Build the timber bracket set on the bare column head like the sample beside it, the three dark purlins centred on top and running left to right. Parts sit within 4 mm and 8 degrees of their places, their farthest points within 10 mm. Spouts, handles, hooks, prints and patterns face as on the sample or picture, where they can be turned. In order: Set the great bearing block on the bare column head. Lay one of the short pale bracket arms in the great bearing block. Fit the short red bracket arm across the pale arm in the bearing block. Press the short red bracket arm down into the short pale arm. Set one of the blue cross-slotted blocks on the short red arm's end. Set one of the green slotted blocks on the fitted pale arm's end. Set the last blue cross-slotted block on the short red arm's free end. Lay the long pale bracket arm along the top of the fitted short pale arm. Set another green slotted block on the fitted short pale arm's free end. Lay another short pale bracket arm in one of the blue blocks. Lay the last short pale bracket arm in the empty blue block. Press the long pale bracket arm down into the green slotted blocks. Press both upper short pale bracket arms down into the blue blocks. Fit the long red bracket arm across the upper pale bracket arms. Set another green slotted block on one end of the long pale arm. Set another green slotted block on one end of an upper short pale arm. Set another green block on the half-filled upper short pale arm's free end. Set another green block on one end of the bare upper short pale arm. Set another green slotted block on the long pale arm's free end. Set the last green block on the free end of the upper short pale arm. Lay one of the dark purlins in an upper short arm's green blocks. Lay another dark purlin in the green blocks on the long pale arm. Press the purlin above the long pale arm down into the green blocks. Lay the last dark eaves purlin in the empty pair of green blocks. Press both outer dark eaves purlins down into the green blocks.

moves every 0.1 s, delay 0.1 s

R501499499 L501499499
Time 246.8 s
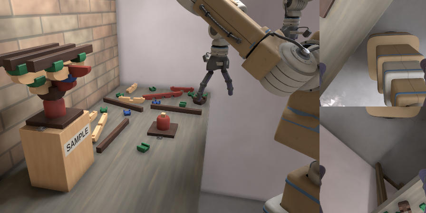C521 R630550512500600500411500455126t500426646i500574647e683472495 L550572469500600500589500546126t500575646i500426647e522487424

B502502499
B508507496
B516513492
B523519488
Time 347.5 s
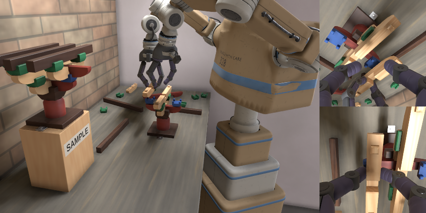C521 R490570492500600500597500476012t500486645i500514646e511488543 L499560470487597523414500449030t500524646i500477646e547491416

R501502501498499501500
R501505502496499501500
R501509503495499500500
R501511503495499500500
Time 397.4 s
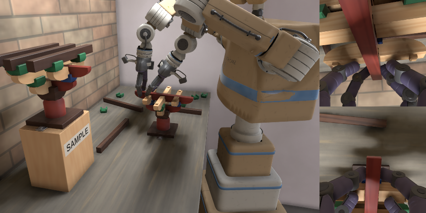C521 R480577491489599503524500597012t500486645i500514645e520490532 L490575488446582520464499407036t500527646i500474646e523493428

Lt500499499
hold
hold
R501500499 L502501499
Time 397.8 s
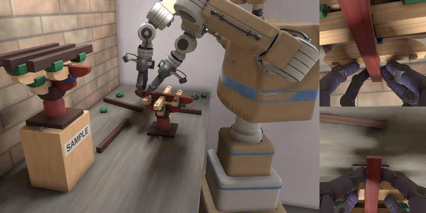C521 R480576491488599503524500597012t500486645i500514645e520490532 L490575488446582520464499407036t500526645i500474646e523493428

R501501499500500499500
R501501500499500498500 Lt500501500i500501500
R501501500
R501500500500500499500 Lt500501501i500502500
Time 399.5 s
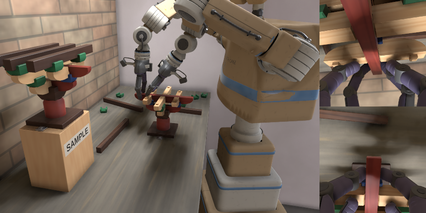C521 R480579491495600502524500597012t500486645i500514645e519493531 L490574488446582520464499407035t500527646i500475646e522493428

Rt500507497i500489496 L502498499t500503500i500498500
Rt500499500i500501500 L502495499t500508500i500492500
Rt500497500i500503500 L501491500t500511500i500488500
R501498500t500496500i500504500 L500487499
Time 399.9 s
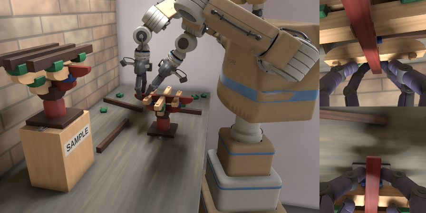C521 R479579491495600502524500597016t500484645i500516646e519493531 L490574488446582520464499407045t500532646i500470647e523492428

R502493500t500482500i500517500 L499484493
R502487500t500479500i500521500 L498481485
R501478502t500484500i500517500 L495482471499500499500
R499470506i500508500 L491485459499501498500e500492455
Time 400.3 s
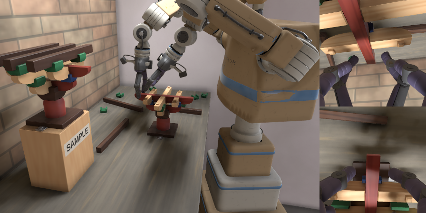C521 R480576491495600501523500597051t500465646i500533646e520491531 L489567484446582520464499407058t500538646i500463646e524489423

R495469515500501500500 L488491451499501498500e500497448
R491474526500501501500 L488496449499500497500e501503448
R487483537500501501500 L488500450499500497500e502508449
R485492545501502502500 L488503449498500496500e505510451
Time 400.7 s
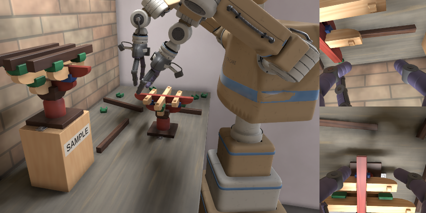C521 R476564499493600501524500597059t500462646i500537646e523485534 L484564463449584519463499407058t500538646i500463646e524487403

R484502548501503502500 L488506450498500496500e507512455
R483507549501503503500 L488508450498500495500
R484510548501503503500 L488509450498501495500
R484512547501503503500e491513529 L488510451498501495500
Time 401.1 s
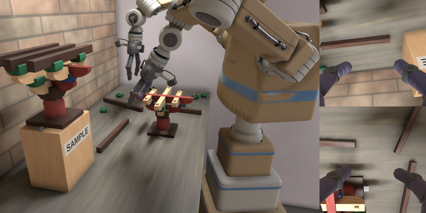C521 R469566518490599502528500596059t500462646i500537646e521484548 L478567442455588518463500407058t500538646i500463646e527492383

R484515547502503504500e490517529 L488513450498500495500
R484516545502504504500e492518527 L488513453497500495500
R485517545502504504500e493518525 L489514452497500495500
R485518546501504504500 L489516451497500495500
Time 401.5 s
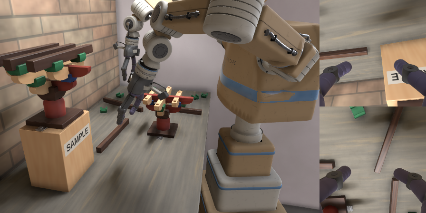C521 R461572538486599505533500594059t500462646i500537646e519489561 L472573421462591516462500408058t500538646i500463646e531498369

R485519545501504504500e494521522 L489517452498501495500
R485519543502503504500e495522519 L489518454498501496500
R485520543502503504500e494525517 L488518454498500496500
R485521543501503504500e495525516 L489519454498500496500
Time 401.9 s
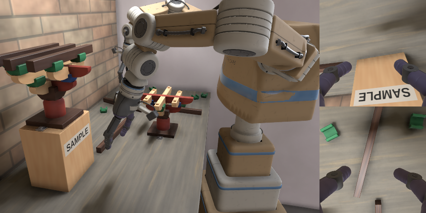C521 R454581557481598508538500593059t500462646i500537646e517497571 L467582400469594514461500408058t500538646i500463646e534504363

R485523544501503503500e495527513 L489521454498500497500
R485523544501503503500e494529509 L489522454497500497500
R485523541501502503500e493529503 L489522455498500498500
R486524540501501502500e492530498 L490522457498500498500
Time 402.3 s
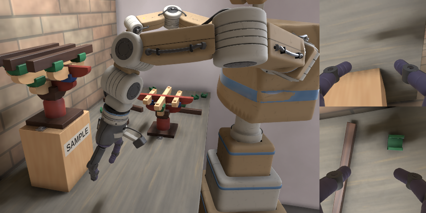C521 R447591576478597510542500591059t500462646i500537646e515508578 L462591380475596511460501408058t500538646i500463646e533509362

R489522533501501502500e493530492 L492520462
R492520525 L493518469499500500500
R496513514 L496512478
R500507506 L498507486e492514507
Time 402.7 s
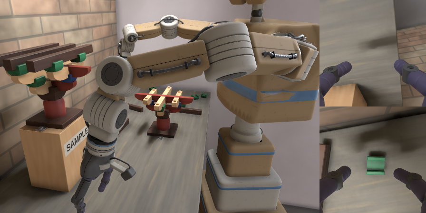C521 R442601589477597511543500590059t500462646i500537646e513519577 L458600365477597511460501408058t500538646i500463646e529515364

L500503494e494511505
L501500499
R502499499
hold
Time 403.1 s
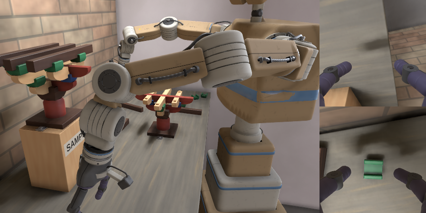C521 R442602589476597511543500590059t500462646i500537646e512521577 L457602362476597511460500408058t500538646i500463646e528519365

L502499501
hold
hold
R504498500
L503499502
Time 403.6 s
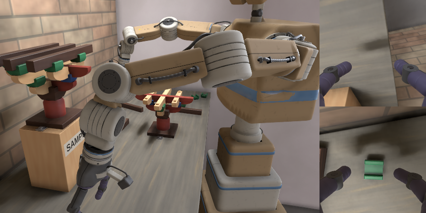C521 R442602589476597511543500590059t500462646i500537646e512521576 L457602362476597510460500408058t500538646i500463646e528519365

R504499500
hold
hold
hold
R504506501t500505501i500495501
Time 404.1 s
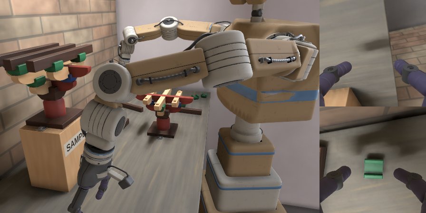C521 R442602589476597511543500590059t500462646i500537646e513521577 L458602363476597510460500408058t500538646i500463646e528519365

R505514501501500499500
R505519501t500505500i500495500
R504519500t500505500i500495500
R503515500500501500500t500505500i500495500
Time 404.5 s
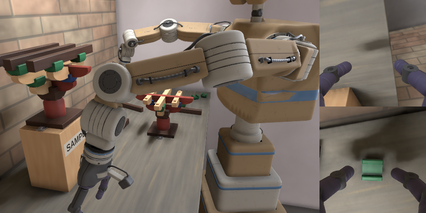C521 R443608590477597512543499590050t500466646i500533647e512524576 L458602363476597510460500408058t500538646i500463646e528519365

R503511499t500505500i500495500
R502505499t500505500i500495500
Rt500505500i500495500
Rt500505500i500495500
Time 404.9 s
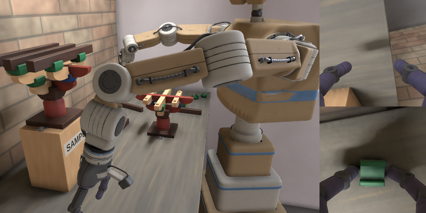C521 R443613589478597512544499590038t500473646i500527647e512528575 L457602363476597510460500408058t500538646i500463646e528519365

R503498500t500505500i500495500
R503497500t500501500i500499500
R503493500t500511496i500484494
R504488499t500521491i500468486
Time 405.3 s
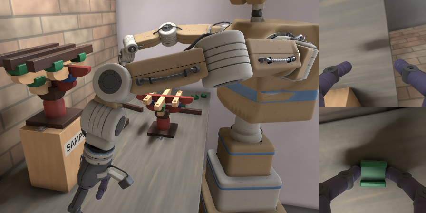C521 R443613589478597512544499590031t500477647i500524647e512528575 L458602363476597510460500408058t500538646i500463646e528519365

R508482494t500529486i500459478
R514476488
R521470479500499500500
R527466472500498500500
